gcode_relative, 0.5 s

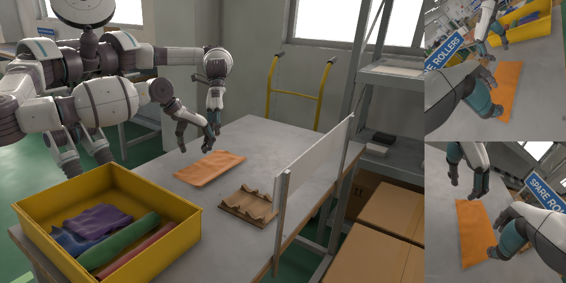R 710 14 976, 0 -1 -100, 66 75 -1, 54, tips 21 21 153, 30 95 154, 6 95 154. L 649 199 976, 0 0 -100, -66 75 0, 53, tips 21 -21 153, 30 -95 155, 5 -95 155. Base. Camera 1383 -730 1465, -56 71 -42, 78 62 1

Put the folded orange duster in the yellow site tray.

T1 G91 G1 X37.2 Y33.7 Z-4.7 A0.6 B0.8 C18.0 S53.7
T2 G91 G1 X3.0 Y-32.7 Z-5.5 A0.4 B-1.0 C-17.9 S53.1
